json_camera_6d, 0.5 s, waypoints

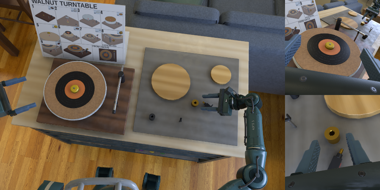R 284 35 1132, -80 3 59, 20 -93 31, 48. L -442 -11 951, 87 -34 37, 45 85 -28, 108. Base. Camera 1137, 0 -31 -95
{"right": {"position": [0.284, 0.035, 1.132], "rotation": [-0.560, -0.366, -0.743, 0.195, -0.930, 0.311], "gripper": 0.048}, "left": {"position": [-0.442, -0.011, 0.951], "rotation": [0.217, -0.407, -0.887, 0.450, 0.848, -0.279], "gripper": 0.108}, "base": [0.000, 0.000, 0.000]}

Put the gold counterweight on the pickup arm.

{"right": {"position": [0.279, 0.034, 1.138], "rotation": [-0.561, -0.366, -0.743, 0.196, -0.930, 0.311], "gripper": 0.048}, "left": {"position": [-0.442, -0.011, 0.951], "rotation": [0.217, -0.407, -0.887, 0.450, 0.848, -0.279], "gripper": 0.108}, "base": [0.000, 0.000, 0.000]}
